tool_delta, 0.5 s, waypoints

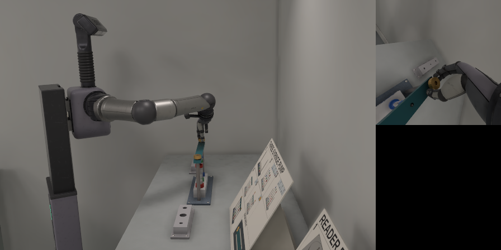R 43 414 1613, -1 100 -1, -11 1 99, 30, tips 13 18 105, 20 61 106, 5 60 106, -8 34 55. Base. Camera 604, -1 21 98, 100 4 0

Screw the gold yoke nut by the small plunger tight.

R500502499499499404478t500505500i500494500m500494500r500500500 B500500500
